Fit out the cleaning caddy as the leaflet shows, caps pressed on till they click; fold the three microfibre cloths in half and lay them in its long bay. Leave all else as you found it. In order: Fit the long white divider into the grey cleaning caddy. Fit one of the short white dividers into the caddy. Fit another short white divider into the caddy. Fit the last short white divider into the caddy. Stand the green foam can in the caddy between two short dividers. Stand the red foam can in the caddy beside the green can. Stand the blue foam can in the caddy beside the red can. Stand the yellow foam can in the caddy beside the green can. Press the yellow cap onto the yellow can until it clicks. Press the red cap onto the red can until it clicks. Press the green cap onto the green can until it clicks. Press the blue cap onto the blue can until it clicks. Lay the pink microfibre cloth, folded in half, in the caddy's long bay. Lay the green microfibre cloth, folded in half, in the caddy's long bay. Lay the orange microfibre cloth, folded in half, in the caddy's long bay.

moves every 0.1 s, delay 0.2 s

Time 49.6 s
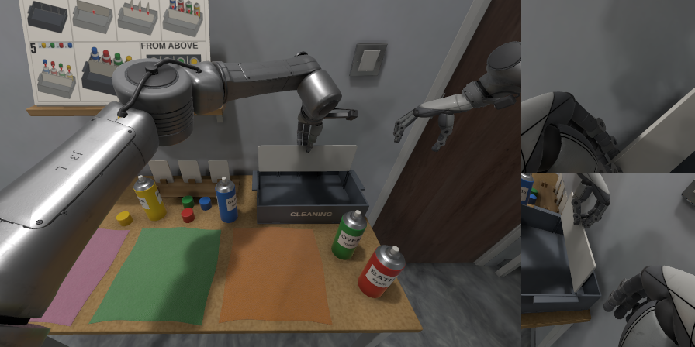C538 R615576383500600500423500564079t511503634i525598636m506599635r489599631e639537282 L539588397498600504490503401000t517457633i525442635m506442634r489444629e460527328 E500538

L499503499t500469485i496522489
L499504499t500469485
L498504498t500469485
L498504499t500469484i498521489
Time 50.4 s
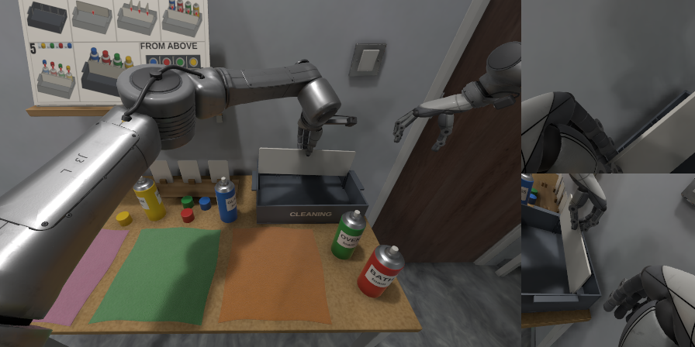C538 R614576383500600500424500564079t511503634i525598636m506599635r489599631e639537282 L539591396497600504490504401000t517457633i522442634m506442634r489444630e460528329 E500538

Lt500469485r500504498
Lt500469485
L497499499t500469485
Lt500469485i499520490
L497499499500500498500t500469485
L497500499500500496500t500469484
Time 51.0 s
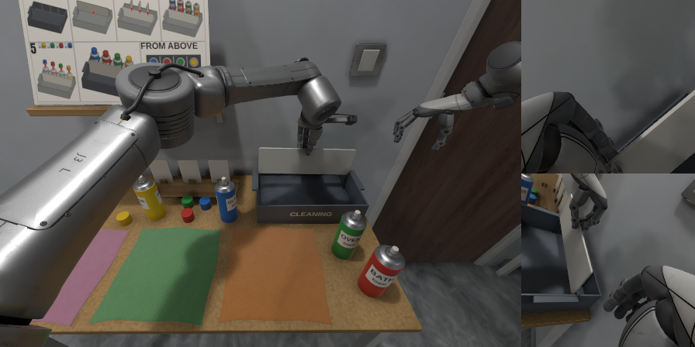C538 R614576383500600500423500564079t511503634i525598636m506599635r489599631e639537283 L539590396498600504490503401000t517457633i522442634m506442634r489444630e460528329 E500538

L497502499t500469484
L497504500t499469484m500505497r500503499
L497505499t499469484
L497506499t499469485
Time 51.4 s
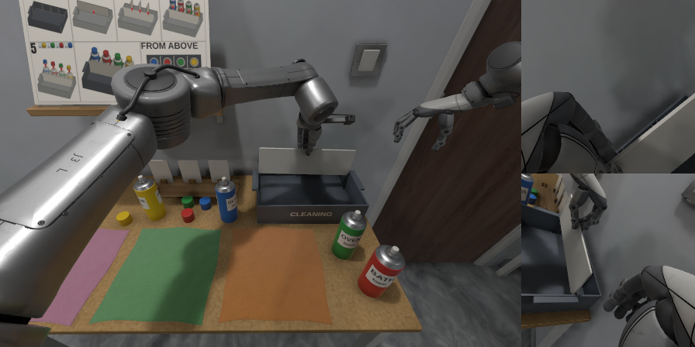C538 R614576383500600500423500564079t511503634i525598636m506599635r489599631e639537283 L539591396501600504489504401000t517457633i520442634m507442634r489444629e458529329 E500538

L496506500t499470485
L495507500t499470485
L495507500t499470485
L495507500t498470485
